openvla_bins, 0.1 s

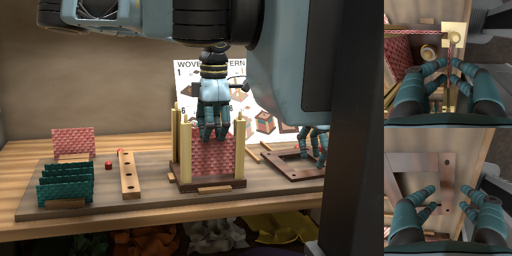R 316 75 969, -1 95 30, 33 29 -90, 46, tips 19 -31 131, 19 31 131, -19 31 131, -19 -31 131. L 46 17 882, -1 96 27, 23 26 -94, 4, tips 18 11 129, 19 -9 128, -19 -9 129, -19 11 129. Base. Camera 414, 0 -96 -28

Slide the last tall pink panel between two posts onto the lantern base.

128 128 128 128 128 128 104 128 128 128 128 128 128 128 128 128 128 128 128 120 112 127 128 128 128 14 128 129 128 128 126 128 128 127 128 128 129 128 128 128 128
